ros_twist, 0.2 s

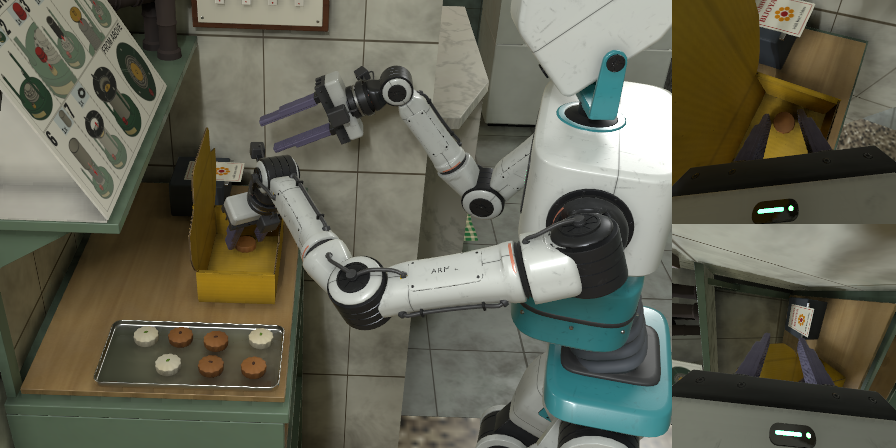R 642 -186 191, 88 23 -42, -41 -11 -91, 51. L 647 -38 38, 39 -39 -83, -71 -71 0, 50. Base. Camera 133 1212 964, 22 -81 -55, -96 -28 3

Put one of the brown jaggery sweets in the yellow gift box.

right_twist: {linear: {x: 0.000, y: 0.000, z: 0.000}, angular: {x: 0.00, y: 0.00, z: 0.00}}
right_gripper: {position: 0.051}
left_twist: {linear: {x: 0.004, y: -0.002, z: -0.012}, angular: {x: 0.00, y: 0.00, z: 0.00}}
left_gripper: {position: 0.050}
cmd_vel: {linear: {x: 0.000, y: 0.000}, angular: {z: 0.00}}
